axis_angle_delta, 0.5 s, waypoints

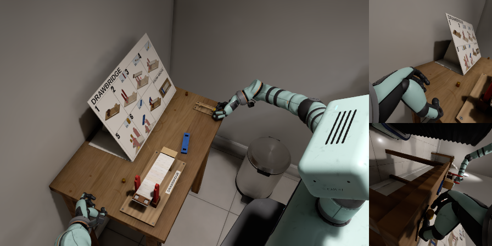R 504 -460 811, 82 18 -55, -21 98 0, 18, tips 14 18 90, 14 61 92, 5 37 62. L 560 156 860, -12 -73 -67, -99 17 -1, 22, tips 13 -15 91, 13 -63 92, 5 -37 62. Base. Camera 145 404 1842, 31 -55 -78, -81 -58 8

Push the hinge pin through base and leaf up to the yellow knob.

right position: 0.0 0.0 0.0; gripper: 1.0; thumb: 0.1 0.5 0.0; index: 0.1 -0.7 0.0; middle: 0.0 0.0 0.0
left position: 0.0 0.0 0.0; gripper: 2.3; thumb: 0.0 0.0 0.0; index: 0.0 0.0 -0.1; middle: 0.0 0.0 -0.1
base: 0.0 0.0 0.0
